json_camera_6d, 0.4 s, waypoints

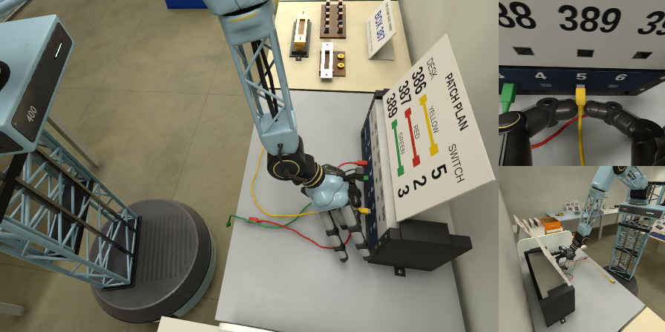R 283 116 753, 74 50 46, -21 81 -54, 7, tips 0 -17 157, 30 126 156, 0 13 160, -30 125 156. Camera 1625, -9 -54 -83
{"arm": {"position": [0.283, 0.116, 0.753], "rotation": [0.641, -0.305, -0.704, -0.212, 0.812, -0.545], "gripper": 0.007, "thumb": [0.000, -0.017, 0.157], "index": [0.030, 0.126, 0.156], "middle": [0.000, 0.013, 0.160], "ring": [-0.030, 0.125, 0.156]}}

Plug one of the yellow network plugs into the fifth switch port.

{"arm": {"position": [0.299, 0.117, 0.750], "rotation": [0.638, -0.306, -0.707, -0.213, 0.812, -0.543], "gripper": 0.000, "thumb": [0.000, -0.009, 0.153], "index": [0.030, 0.126, 0.156], "middle": [0.000, 0.000, 0.154], "ring": [-0.030, 0.126, 0.155]}}
